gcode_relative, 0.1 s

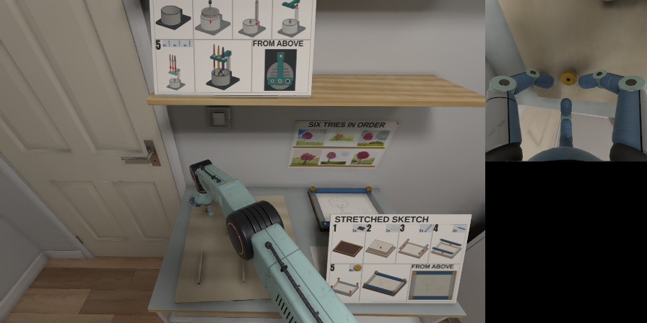R 643 382 38, 17 10 -98, -85 52 -9, 39, tips 0 -28 133, 24 14 132, -24 14 133. Base. Camera 56 211 771, 78 1 -63, 1 -100 0

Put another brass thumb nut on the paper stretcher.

G91 G1 X-0.4 Y-0.2 Z-5.8
